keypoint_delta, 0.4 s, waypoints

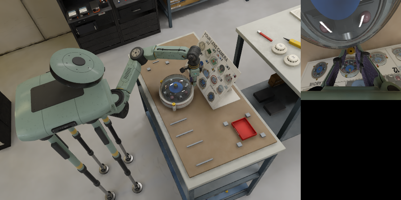R 111 1224 1030, 0 100 0, -12 0 99, 26. Base. Camera 1312, -11 80 59, 99 14 0

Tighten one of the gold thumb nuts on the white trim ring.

R500500502503499519493499482 B500500500
